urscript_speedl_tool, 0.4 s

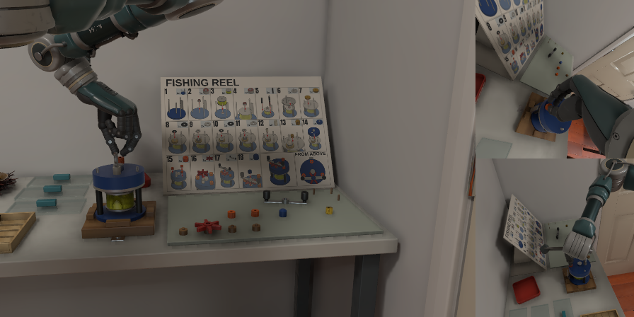R -236 215 887, 0 100 1, 100 0 1, 3, tips 15 38 125, 24 56 125, 6 56 125, -10 40 66, -21 39 59. Base. Camera 361, 0 26 97, 100 -1 0

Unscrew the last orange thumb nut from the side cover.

speedl(in_tool([-0.001, 0.003, -0.002, 0.00, 0.01, 2.11]), a=5)
rq_move(246)
set_thumb([0.000, 0.000, 0.000])
set_index([0.000, 0.000, 0.000])
set_middle([0.000, 0.000, 0.000])
set_ring([0.000, 0.000, 0.000])
set_little([0.000, 0.000, 0.000])
set_base([0.000, 0.000, 0.000])
